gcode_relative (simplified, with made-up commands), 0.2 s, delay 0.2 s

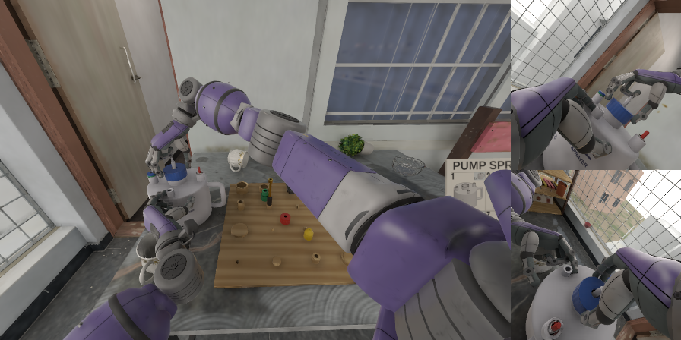R 663 -239 180, 0 0 -100, 24 97 0, 62, tips 15 8 124, 23 86 126, 7 85 125, -10 40 66. L 594 -200 132, 61 -78 -13, -79 -58 -20, 41, tips 15 -8 125, 15 -86 126, 6 -44 75, -10 -40 66. Base. Head -48 31. Camera 182 -67 441, 58 -64 -51, -74 -67 0

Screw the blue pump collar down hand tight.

T1 G91 G1 X0.7 Y0.0 Z0.1 A-0.4 B0.3 C-10.4 S43.2
T1 M100 (thumb) 0.4 12.4 -1.0
T1 M100 (index) 0.0 -1.3 0.0
T1 M100 (middle) -0.4 -3.2 -0.5
T1 M100 (ring) 0.0 0.0 -0.9
T2 G91 G1 X0.0 Y0.0 Z0.0 A0.0 B0.0 C0.0 S40.4
